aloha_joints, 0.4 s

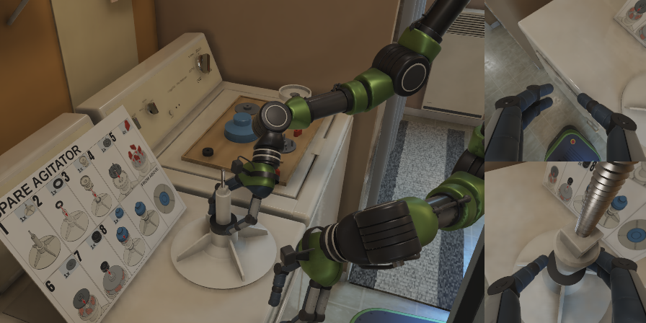R joints -39 29 56 47 -61 47, 576 280 96, 53 46 -71, 75 -65 13, 49, tips 0 -34 145, 12 27 146, -12 37 147. L joints 57 -5 113 47 -93 69, 400 520 137, 39 31 -87, 62 -79 0, 36, tips 0 27 146, 12 -26 147, -12 -26 147. Torso joints 812. Base. Camera 341 1038 776, 21 -80 -56, -97 -26 1
[0.991, -0.093, 1.975, 0.823, -1.624, 1.208, 0.28, 0.000, 0.027, 0.146, 0.012, -0.026, 0.147, -0.012, -0.026, 0.147, -0.687, 0.508, 0.985, 0.822, -1.070, 0.815, 0.39, 0.000, -0.034, 0.145, 0.012, 0.027, 0.146, -0.012, 0.037, 0.147, 0.812, 0.000, 0.000, 0.000]

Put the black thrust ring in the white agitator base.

[0.990, -0.092, 1.974, 0.823, -1.624, 1.209, 0.29, 0.000, 0.028, 0.146, 0.012, -0.026, 0.146, -0.012, -0.026, 0.146, -0.687, 0.519, 0.921, 0.845, -1.034, 0.770, 0.27, 0.000, -0.027, 0.144, 0.012, 0.027, 0.146, -0.012, 0.026, 0.146, 0.812, 0.000, 0.000, 0.000]
